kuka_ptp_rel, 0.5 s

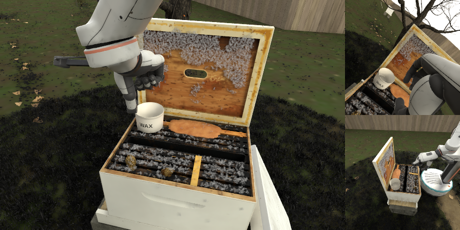R joints -59 28 108 -94 47 105, 516 475 903, 26 -1 -96, 96 11 26, 27, tips 24 33 155, 23 101 157, 9 62 106, -14 57 94, -31 55 85. Torso joints 504. Camera -20 262 1220, 82 17 -55, 22 -98 2

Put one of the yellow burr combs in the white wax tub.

PTP_REL {A1 3.58, A2 3.64, A3 -2.21, A4 1.02, A5 -14.29, A6 -12.88}
GRIP(26.8)
